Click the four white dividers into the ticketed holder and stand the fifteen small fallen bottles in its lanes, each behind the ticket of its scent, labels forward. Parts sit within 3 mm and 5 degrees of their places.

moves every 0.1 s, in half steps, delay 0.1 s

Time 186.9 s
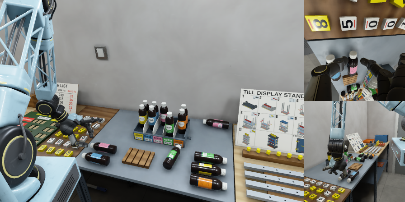C528 R403663456542590515530471591035t500470676i530625657m500528678r470624657e405491425

R502502499
R506514500
R513532502t500502500
R518542502500498500500m500499500
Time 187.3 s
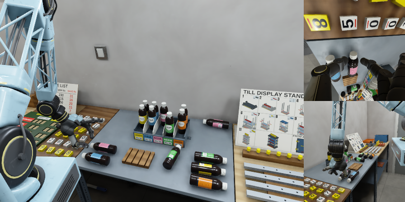C528 R404665456542590515530471591035t500470676i530625657m500528678r470624657e405492426

R516540503t500505499i500497503m500494499r500497503
R511526502t500502500i500499500m500498500r500501500
R505512502t500505500m500496500
R503504501t500505500i500501499m500497501r500501499
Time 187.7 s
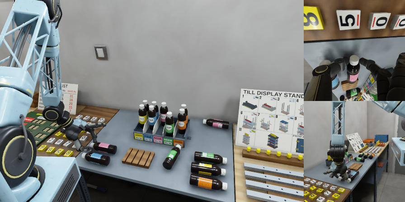C528 R407672457542590515529471591028t500473676i530623659m500525677r470624657e406499431

Rm500496500
R500500500t500501500m500499500
Rt500503499i500501499m500494498r500497503
Rt500506498i500496503m500490496r500493506
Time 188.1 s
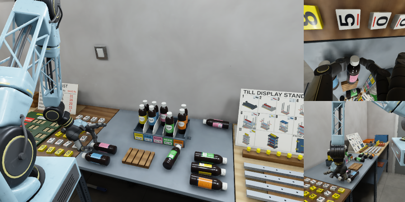C528 R407672457542590515529471591024t500476676i530623659m500524678r470624657e406499431

Rt500507497i500492506m500489496
Rt500508497i500492506m500488496r500492506
R502494499500502500500i500495504r500492506
R504484499i500498501r500492506
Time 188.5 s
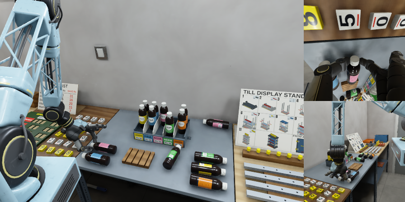C528 R407672457542590515529471591022t500477675i530610669m500522677r470616664e406499431

R508468497499506503500r500492505
R513450495498510505500r500492505
R525434492498512507500i500502498r500492505
R536424488497512510500r500492505e551434434
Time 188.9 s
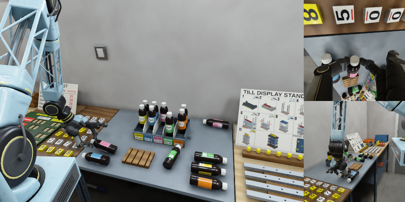C528 R409664456540591512534473590022t500477675i530604673m500522677r470606671e408493426

R549424483495514510500e566436427
R559428482494514513500
R567440479492512513500
R571452478489510512500
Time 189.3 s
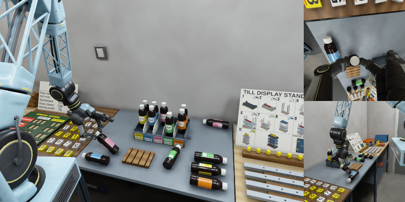C528 R420649452533594506545479587022t500477675i530602674m500522677r470600675e421479411

R571466478489506510500
R567478479490504508500
R557484481495504510500e557492463
R549486483499502515500e559492457
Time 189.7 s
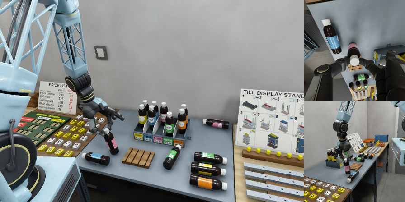C528 R434642448526597498550488586021t500477675i530602674m500522677r470600675e433473399

R540486486505500521500e550486449
R526484489511500526500e542484443
R514484493512502523500e539486447
R509488497510502518500
